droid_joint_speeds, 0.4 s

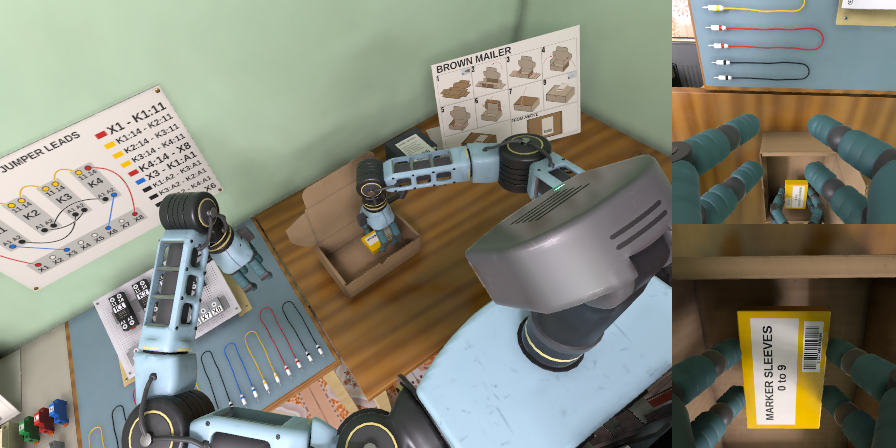R joints 80 17 -88 75 -99 87 57, 521 -48 54, -1 -1 -100, -100 -3 1, 50, tips 19 -33 131, 19 33 131, -19 33 131, -19 -34 131. L joints 90 57 -68 96 -82 106 42, 483 267 251, 0 -13 -99, 100 2 0, 30, tips 19 23 131, 19 -23 131, -19 -23 131, -19 23 130. Torso joints 662. Base. Camera 3 222 888, 59 -18 -79, -50 -85 -18

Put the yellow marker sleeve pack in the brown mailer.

[-0.08, -0.04, -0.05, -0.08, -0.05, -0.10, -0.03, 0.69, 0.000, 0.000, 0.000, 0.000, 0.000, 0.000, 0.000, 0.000, 0.000, 0.000, 0.000, 0.000, 0.00, 0.00, 0.00, 0.00, 0.00, 0.00, 0.00, 0.73, 0.000, 0.000, 0.000, 0.000, 0.000, 0.000, 0.000, 0.000, 0.000, 0.000, 0.000, 0.000, 0.000, 0.000, 0.000, 0.000]
